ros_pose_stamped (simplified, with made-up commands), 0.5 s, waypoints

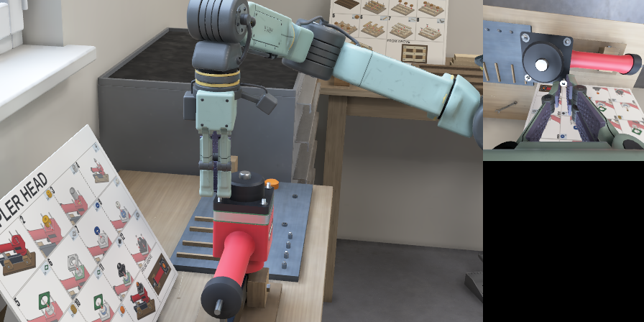R 752 177 210, 0 0 -100, 17 99 0, 10. Base. Camera 843 1219 628, -11 -93 -34, -99 11 3
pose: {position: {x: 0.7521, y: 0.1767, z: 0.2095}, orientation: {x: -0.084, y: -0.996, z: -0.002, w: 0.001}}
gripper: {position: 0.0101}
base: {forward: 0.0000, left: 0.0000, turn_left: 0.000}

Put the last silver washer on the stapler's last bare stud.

pose: {position: {x: 0.7521, y: 0.1768, z: 0.1979}, orientation: {x: -0.084, y: -0.996, z: -0.002, w: 0.001}}
gripper: {position: 0.0008}
base: {forward: 0.0001, left: 0.0000, turn_left: 0.000}
